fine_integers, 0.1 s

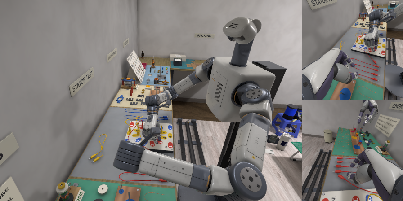R 434 88 121, -29 37 -88, 51 84 18, 8, tips 15 30 124, 15 64 125, 6 44 74, -10 40 66, -22 39 59. L 527 295 227, -43 -25 -87, -50 86 0, 8, tips 15 -30 125, 15 -63 125, 6 -43 74, -10 -40 66, -22 -39 60. Base. Camera 550 777 744, -9 -87 -48, -100 9 3
43439,8779,12068,-6853,-26342,-4073,831,1507,3033,12439,1548,6354,12493,582,4376,7436,-974,4037,6587,-2156,3898,5900,52698,29459,22708,6873,-25406,1864,791,1474,-3029,12474,1519,-6292,12535,650,-4349,7414,-980,-4016,6608,-2161,-3924,5969,0,0,0

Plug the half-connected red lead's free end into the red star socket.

42908,10111,7078,-8915,-24013,-3479,855,1512,2966,12466,1466,6384,12491,615,4371,7387,-978,4027,6556,-2135,3908,5901,52683,29411,22726,6877,-25404,1869,827,1535,-3023,12492,1520,-6386,12571,644,-4348,7452,-991,-4072,6571,-2091,-3923,5955,-5,-11,-2
